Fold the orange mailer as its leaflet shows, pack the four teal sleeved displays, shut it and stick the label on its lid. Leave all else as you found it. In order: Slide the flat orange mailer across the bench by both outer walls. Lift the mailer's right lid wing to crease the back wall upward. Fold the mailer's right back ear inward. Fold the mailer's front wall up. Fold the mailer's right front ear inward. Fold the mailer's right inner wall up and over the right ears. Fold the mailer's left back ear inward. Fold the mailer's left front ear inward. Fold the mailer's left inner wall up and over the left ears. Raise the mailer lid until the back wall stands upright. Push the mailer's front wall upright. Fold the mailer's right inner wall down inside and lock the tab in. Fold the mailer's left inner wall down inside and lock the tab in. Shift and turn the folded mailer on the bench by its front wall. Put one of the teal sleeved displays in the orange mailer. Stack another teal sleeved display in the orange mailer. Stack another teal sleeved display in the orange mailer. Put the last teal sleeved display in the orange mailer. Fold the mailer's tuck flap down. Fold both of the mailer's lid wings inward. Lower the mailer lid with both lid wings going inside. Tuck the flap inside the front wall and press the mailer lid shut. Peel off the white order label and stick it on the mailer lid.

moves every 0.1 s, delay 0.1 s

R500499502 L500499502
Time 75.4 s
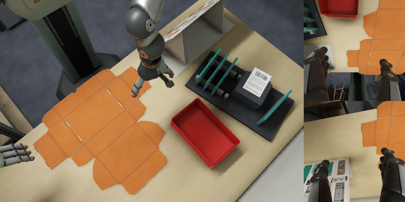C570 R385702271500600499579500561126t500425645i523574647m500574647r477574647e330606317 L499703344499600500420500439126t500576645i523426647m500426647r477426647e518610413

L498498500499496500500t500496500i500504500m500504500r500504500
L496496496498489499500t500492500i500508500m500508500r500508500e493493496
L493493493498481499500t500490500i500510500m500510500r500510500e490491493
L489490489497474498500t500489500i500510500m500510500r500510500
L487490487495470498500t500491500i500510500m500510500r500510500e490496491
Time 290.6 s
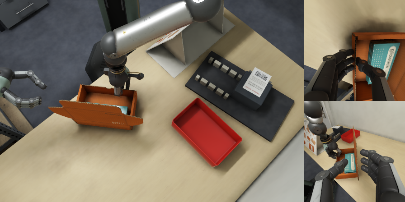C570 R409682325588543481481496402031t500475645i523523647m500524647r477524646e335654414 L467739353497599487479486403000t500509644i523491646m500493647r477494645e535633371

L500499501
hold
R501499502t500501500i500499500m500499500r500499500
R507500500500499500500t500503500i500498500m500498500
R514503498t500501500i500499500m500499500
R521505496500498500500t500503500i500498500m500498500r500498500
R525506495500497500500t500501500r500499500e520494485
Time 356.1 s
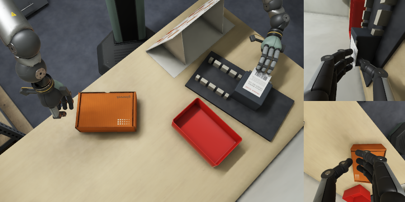C570 R421708320507598482501518598008t500487645i523511647m500512647r477512647e384605394 L614732370461517410507598516003t500513645i523489646m500492647r477491647e601668485

Lt500496500i500504500r500505500
L499497501t500496500i500504500m500501500
L499495501t500501500i500505500
L499492502t500497499i500500499m500503499r500502499
L499488503t500494497i500501499m500505498r500503498
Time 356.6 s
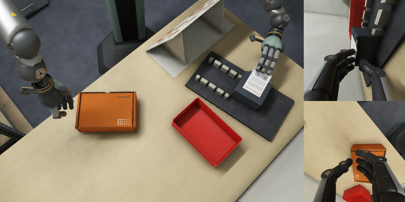C570 R421708320507598482501518598008t500487645i523511647m500512647r477512647e384605394 L614731370461517410507598516000t500511645i523494646m500494647r477494647e602666486

L500485504t500491496i500501499m500506498r500505498
L501482506m500505498r500504498
L502478508m500506498r500503499
L502475509i500501499m500507497
L502473510t500493497
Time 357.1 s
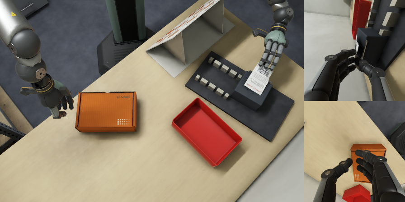C570 R421708320507598482501518598008t500487645i523511647m500512647r477512647e384605394 L615722372461518410507598516000t500509644i523495645m500495647r477498645e606658491

L502478509
L501484507
L500491504
hold
hold
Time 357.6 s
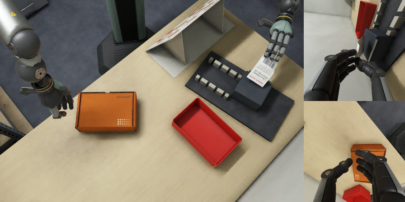C570 R421708320507598482501518598008t500487645i523511647m500512647r477512647e384605394 L617714375461518410507598516000t500509644i523496644m500495647r477498645e608652494

L488492497501500499500
L475486492504500499500
L465480489506500498500
L458476487507500497500
L455474486507500497500
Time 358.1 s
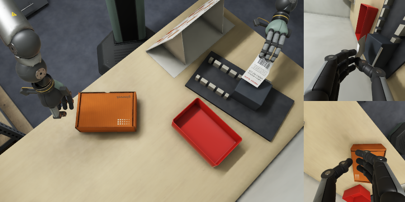C570 R421708320507598482501518598008t500487645i523511647m500512647r477512647e384605394 L606708371462524411509597522000t500509644i523496644m500495647r477498645e611641496

L455475486508500497500
L456476486508500497500
L456475485507500497500
L456475485507501497500
L455474485508501497500
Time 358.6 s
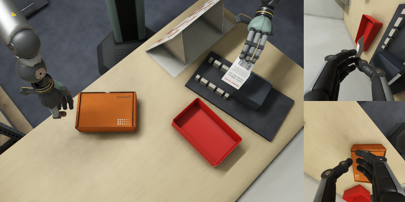C570 R421708320507598482501518598008t500487645i523511647m500512647r477512647e384605394 L581695363464538415514592536000t500509644i523496644m500495647r477498645e612635495

L456475486508500497500e499513482
L455474485508500497500e497520473
L455474484508500497500e495525466
L455476485508500497500
L455476485508501497500
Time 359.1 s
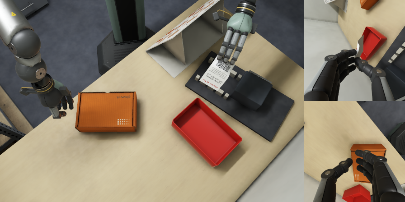C570 R421708320507598482501518598008t500487645i523511647m500512647r477512647e384605394 L555681354466553422520585549000t500509644i523496644m500495647r477498645e609645480

L455476485508501497500
L455476485508500497500
L454478486508500497500
L453483487508500497500m500508496
L451490488507499497500e470484442
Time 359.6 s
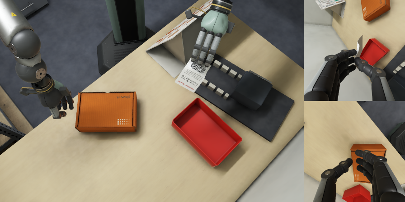C570 R421709320507598482501518598008t500487645i523511647m500512647r477512647e384605394 L533670347469565430525576560000t500509644i523496644m500495647r477498645e597649448

L450501490501495498500e475489458
L451510492494491499500e477505471
L453520496491490500500
L456526497491491500500e471532483
L457529497491491500500
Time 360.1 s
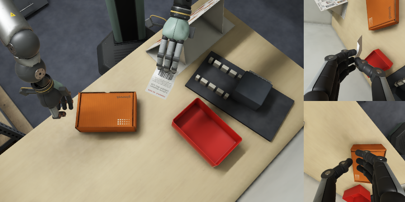C570 R421708320507598482501518598008t500487645i523511647m500512647r477512647e383605394 L506675342479562424519579559000t500509644i523496644m500495647r477498645e582653432

L456530497490490500500
L456529498490490500500
L456529499491490500500e476501481
L458529498491490501500
L459529497490490500500
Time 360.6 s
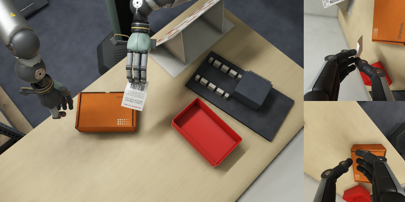C570 R421709320507598482501518598008t500487645i523511647m500512647r477512647e384605394 L482691340494548413508587548000t500508644i523496644m500495647r477498645e566659422

L460529496490490500500
R501500501 L459529496490491500500
R506502500e507508496 L458529497491491500500
R513503500500500501500e513514493 L457529498491491500500
R520506499501500502500e519517492 L459530499492491500500
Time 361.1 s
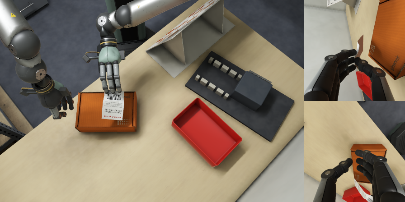C570 R422709320507598482501518598008t500487645i523511647m500512647r477512647e385608393 L459707338511533406500594533000t500508644i523496644m500495647r477498645e532654409

R525507499501500502500e525519491 L463529501493491501500
R526508498501500502500e526520492 L478525506499495501500
R526508498501501502500e529519493 L493521510506499500500
R527508499501501502500e533517494 L501517510511500500500
R527508499501500502500 L502515509513500501500
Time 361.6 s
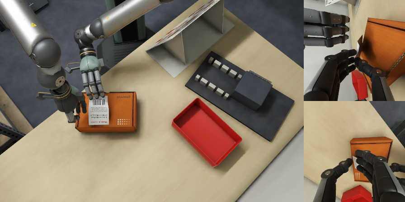C570 R436715317503599485501515599008t500487645i523511647m500512647r477512647e399617389 L447722341520533408497594533000t500509644i523496644m500495647r477498645e515664414

R525508498500500502500 L501513508514500501500
R522508498500500502500 L499512508514500500500
R518506499501500501500 L500509506511500500500
R514504500501500501500 L501506504508501500500
R508501501 L501503503
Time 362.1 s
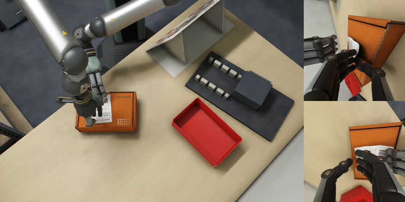C570 R447719316501599486500514599008t500487645i523511647m500512647r477512647e414622388 L447728344520552417497585552000t500509644i523496644m500495647r477498645e518673418

hold
hold
hold
hold
hold
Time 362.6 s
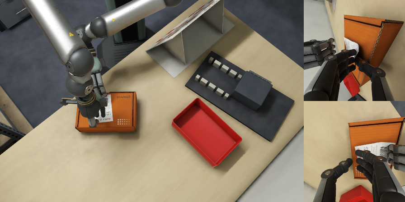C570 R448719315500599486500514599008t500487645i523511647m500512647r477512647e415622388 L447729344520553418497584554000t500509644i523496644m500495647r477498646e518673418

R501499502 L502499501
hold
L502499501
hold
hold
R501504503 L502499502500502500500
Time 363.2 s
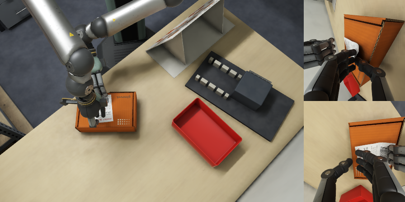C570 R448719315500599486500514599008t500487645i523511647m500512647r477512647e415622388 L447729344520553418497584554000t500509644i523496644m500495647r477498646e519673418

R502509504 L504499502500505500500
R502514505 L505499501500507501500
R502517505 L506499501501508501500
R502516505 L505499502500507500500
R501512503 L503499501500505500500
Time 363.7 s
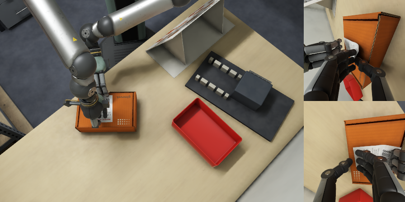C570 R449727317500599486500514599008t500487645i523511647m500512647r477512647e416627388 L449729344510553416503584554000t500509644i523496644m500495647r477498646e527671417

R500509502 L502499501500503500500
R500508502
R500506502
R500507502
R500507502
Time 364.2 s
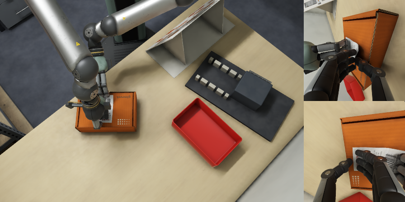C570 R449731317500599486500514599007t500487645i523511646m500511646r477511646e417630388 L449729345508553416505584554000t500509644i523496644m500495647r477497646e528671417

R500508502
Ri500502501
Rr500502501
Ri500503501 L500500500
Rm500503502
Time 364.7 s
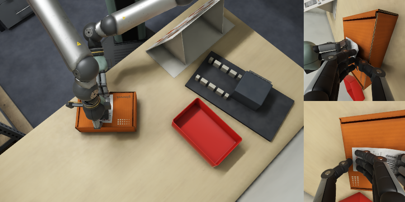C570 R449731317500599486500514599006t500487645i523510646m500510646r477511646e418631389 L449729345508553416505584554000t500509644i523496644m500495647r477497646e528671417

Ri500504502r500503502
hold
Ri500504502m500504502 L500500499
Ri500504502r500503502
Rm500504502 L500500499
Ri500505502r500503502
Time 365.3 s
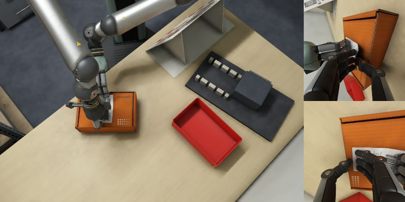C570 R449731317500599486500514599007t500487645i523511646m500511646r477511646e418631389 L449729344508553416505584554000t500509644i523496644m500495647r477497646e528671417

hold
Rr500504502
Lt500497499m500504498r500501499
Rm500505502 Lt500499500m500501500r500501500
Ri500505503m500505503 Lt500501500i500499500m500499500r500499500
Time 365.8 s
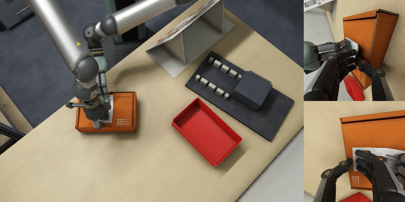C570 R449731317500599486500514599007t500487645i523511646m500511646r477512646e418631389 L449729344508553416505584554000t500509645i523496644m500495647r477496646e528671417

Ri500506503r500504503
Lt500501500i500498500m500499500r500499500
Lt500502500i500498500m500498500r500498500
Lt500506500i500494500m500495500r500495500
Lt500511500i500490501m500490500r500489500
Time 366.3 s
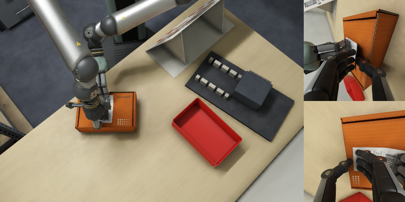C570 R449731317500599486500514599008t500487645i523512647m500512647r477512647e418631389 L449729344508553416505584554001t500511645i523493644m500492647r477494646e528671417

Lt500512500i500490502m500490500r500489501
Rr500503501 Lt500511500m500493500
Lt500508499
Lt500506500r500498500
Ri500505501m500504501 L500500502
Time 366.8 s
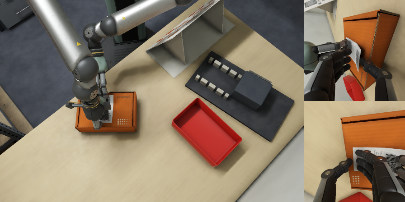C570 R449731317500599486500514599008t500487645i523512647m500512647r477512647e418631389 L449729344508553416505584554022t500522644i523484646m500483647r477483647e528671417

L500499504t500504501
L500498506t500503501i500499500
L499497507t500502501
L499496509t500500501
L499494512t500499500
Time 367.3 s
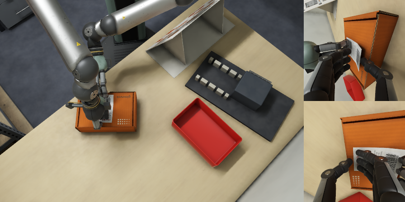C570 R449731317500599486500514599008t500487645i523513646m500513647r477513647e417631389 L449727346507553416505584554024t500525645i523483646m500483647r477483647e528671417

L500493512t500496500
L499492513t500495500
Ri500504502 L499494516
Rm500503502r500502501 L499497520499500501500
L500505520498501502500
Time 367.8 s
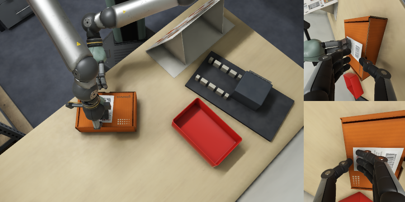C570 R449731317500599486500514599008t500487645i523512646m500512646r477513647e418631389 L448724355507553416504584553020t500520645i523483646m500483647r477483647e531671417

L501516516496502503500
L502524512495502504500
L502526510495503505500
Rm500503502r500502502 L502524505497502503500
L502519497499501501500e492497498
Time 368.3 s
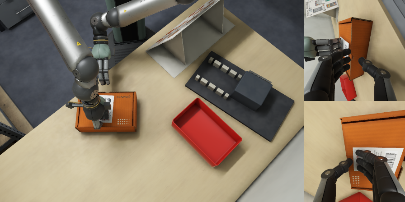C570 R449731317500599486500514599008t500487645i523512646m500512647r477512646e418631389 L449736361500547412501588547019t500520645i523483646m500483647r477483647e529666414

L501516493
L501514490
Ri500504502r500502501 L501512491
L501509493500500501500
L501505496
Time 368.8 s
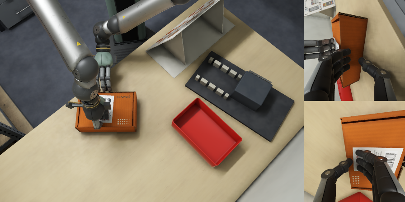C570 R449731317500599486500514599008t500487645i523512647m500512647r477512647e418631389 L449743356500547412500588547019t500519645i523483646m500483647r477483647e525667414

L500502498
hold
hold
hold
R500508506
R500508511
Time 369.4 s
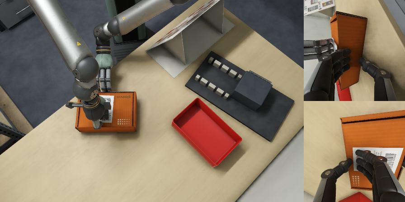C570 R449731317500599486500514599007t500487645i523512647m500512647r477512647e417630388 L449744356500547412500588547019t500519645i523483646m500483647r477483647e525667415

R500508517501500500500
R500507521i500507503m500507502
R499506523502500500500i500509503r500506503
R499506523m500509503r500507503
R499506522502500500500i500510503m500509503r500507503
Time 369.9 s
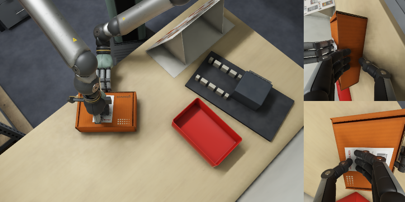C570 R449731324500599487501513599005t500487645i523509646m500509646r477509646e409627388 L449744356500547412500588547019t500519645i523483646m500483647r477483647e525667414

R499506522i500510503m500509503r500508503
R500507523503500501500i500511503m500510503r500509503
R500506522i500511504m500510503r500509503
R500506521502500500500m500509503r500509503 L501499501
R499506521502500500500r500509503
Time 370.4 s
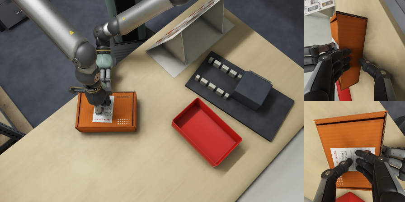C570 R450732333500599489501511599008t500487645i523512646m500512646r477511646e403626388 L449744356500547412500588547019t500519645i523483646m500483647r477483647e525667414

R499506518
R499506514m500507503
R499506510
hold
Rm500506503
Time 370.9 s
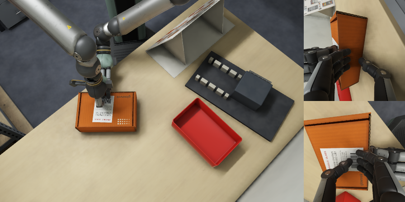C570 R450732339500599490501510599008t500487645i523513647m500513647r477513647e400625388 L449744356500547412500588547019t500519645i523483646m500483647r477483647e525667414

hold
R500504504i500507503m500506502
R500498504r500506502e504495500
R499489503i500506502e501490500
R498477501501500500500m500501500r500502500 L501496505
R494469499500500500500t500498500i500498498m500497498r500497498 L500494510t500501500i500499500m500498500r500498500
R480469496499500499500t500495500i500499497m500499498r500499498 L501492514t500504500i500495500m500495500r500495500
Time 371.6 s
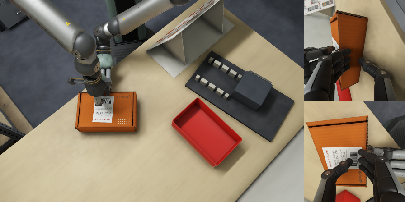C570 R448724339500600491501509600013t500486645i523518649m500517648r477517648e398619389 L449743358499547412500588547019t500520645i523483646m500483647r477483647e525666414

R466471492498501498500t500491500i500502498m500504499r500503499 L504488515501501500500t500505500r500495500
R458476491497502497500t500490500i500506499m500507499r500507499 L514480516504506499500
R455478490497501497500t500493500i500505500m500506500 L525472517507511499500
R455478490497501498500 L531467517509513499500
R456478490497502498500r500501500 L532467517509513499500
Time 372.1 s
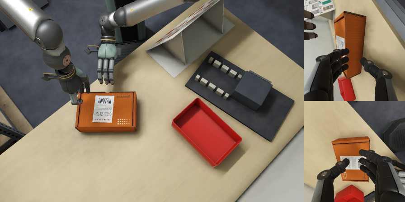C570 R426710334505599486503514599028t500477645i523522647m500522647r477522646e377611395 L458731366489555417508584554028t500524645i523478646m500478647r477478647e546659414

R455478490497502497500 L527472514507511500500
R456479491498501497500e473493515 L518481510505508500500
R464484493498501498500e482493512 L508490505e518505511
R475488494498501499500 Le504502503
R487494497 L501500500
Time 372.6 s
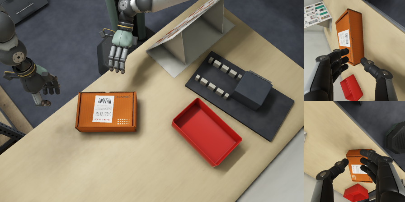C570 R407701330509598481506518598029t500476645i523522647m500522647r477522646e362608403 L466722370479561424516579559029t500524645i523478646m500478647r477478647e564660421

R497498500
L502499501500500500500
hold
hold
hold
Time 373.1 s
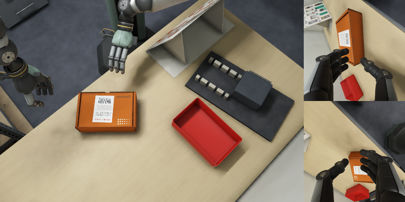C570 R404700329509598481506518598029t500476645i523522647m500522647r477522646e362608404 L466722370479561424516579559029t500524645i523478646m500478647r477478647e564660422

hold
L501500502
hold
hold
hold
hold
